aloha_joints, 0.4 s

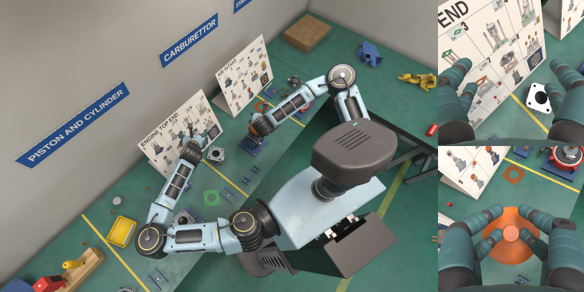R joints 113 19 -119 116 -109 92 48, 469 -127 249, 49 -45 -75, -67 -74 0, 17, tips 19 -17 131, 19 16 131, -19 18 131, -19 -18 131. L joints 65 70 -75 123 -129 46 -51, 540 194 253, 67 -32 -67, -42 -91 1, 96, tips 18 56 131, 19 -56 131, -19 -55 132, -19 56 131. Torso joints 794. Base. Camera 56 337 1144, 38 -22 -90, -49 -87 0
[1.137, 1.229, -1.301, 2.152, -2.248, 0.809, -0.894, 0.86, 0.018, 0.056, 0.131, 0.019, -0.056, 0.131, -0.019, -0.055, 0.132, -0.019, 0.056, 0.131, 1.966, 0.325, -2.085, 2.019, -1.900, 1.602, 0.837, 0.15, 0.019, -0.017, 0.131, 0.019, 0.016, 0.131, -0.019, 0.018, 0.131, -0.019, -0.018, 0.131, 0.794, 0.000, 0.000, 0.000]

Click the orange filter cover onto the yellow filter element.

[1.137, 1.229, -1.301, 2.152, -2.248, 0.809, -0.894, 0.86, 0.018, 0.056, 0.131, 0.019, -0.056, 0.131, -0.019, -0.055, 0.131, -0.019, 0.056, 0.131, 1.954, 0.318, -2.093, 2.015, -1.911, 1.596, 0.846, 0.15, 0.019, -0.017, 0.131, 0.019, 0.017, 0.131, -0.019, -0.001, 0.124, -0.019, 0.001, 0.123, 0.794, 0.000, 0.000, 0.000]
